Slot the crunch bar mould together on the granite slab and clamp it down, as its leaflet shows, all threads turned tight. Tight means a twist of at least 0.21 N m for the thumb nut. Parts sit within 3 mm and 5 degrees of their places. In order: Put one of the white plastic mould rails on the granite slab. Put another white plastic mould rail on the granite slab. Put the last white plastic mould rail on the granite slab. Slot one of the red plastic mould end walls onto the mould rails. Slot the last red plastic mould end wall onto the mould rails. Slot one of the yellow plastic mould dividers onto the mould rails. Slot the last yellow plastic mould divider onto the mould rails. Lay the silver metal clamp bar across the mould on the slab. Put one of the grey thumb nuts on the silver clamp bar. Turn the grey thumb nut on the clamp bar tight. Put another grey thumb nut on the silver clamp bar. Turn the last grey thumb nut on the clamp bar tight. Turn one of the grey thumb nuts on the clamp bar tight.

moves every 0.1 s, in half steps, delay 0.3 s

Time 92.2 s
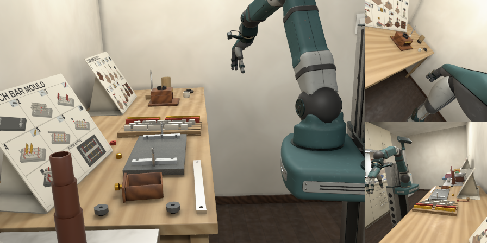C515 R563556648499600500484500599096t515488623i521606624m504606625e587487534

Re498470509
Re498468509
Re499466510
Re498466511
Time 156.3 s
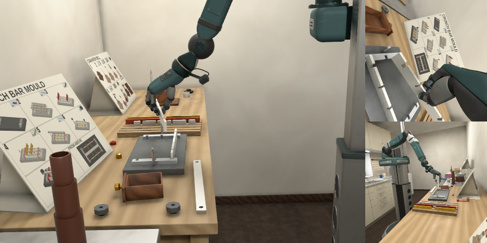C515 R485571532488593536403496478000t515539624i520555625m504554625e562446514

B460501474
R500500500t500518493 B464501477
B468501479
B472501482
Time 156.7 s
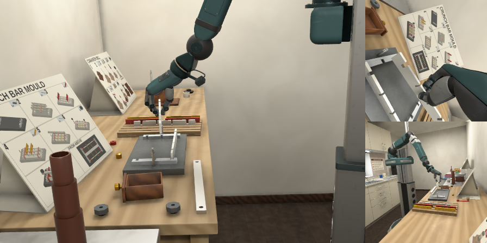C515 R485570529493593537401496489000t515539624i520555625m504554625e560445503

R500498500 B476500486
B480500489
B484500490
B488500492
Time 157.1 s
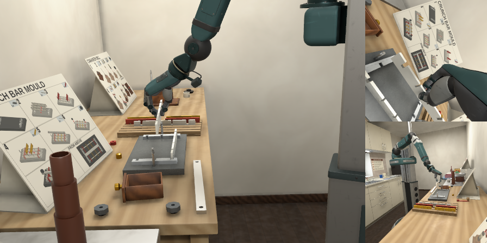C515 R484571527495593537400496497000t515539624i520554625m504554625e557446495

B492500495
B496500496
hold
hold
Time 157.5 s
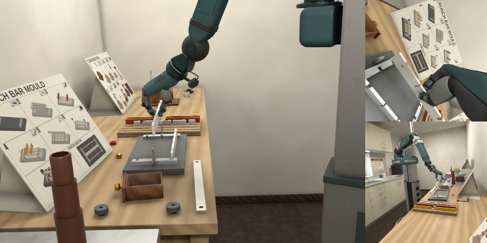C515 R483570525496593537400496500000t515539624i520554625m504554625e555446490

R502512504 B500500500
R501528508
R499546510
R501556508
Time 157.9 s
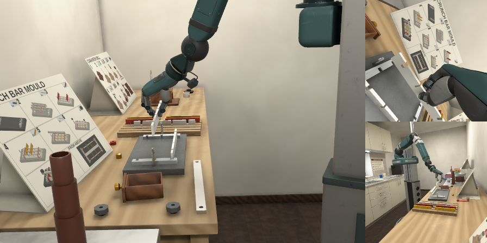C515 R483570524497593537400496500000t515539624i520554625m504554625e554446489

R502554504498500499500
R500544500
R501528498500500500500
R501514498t500515494i500490496
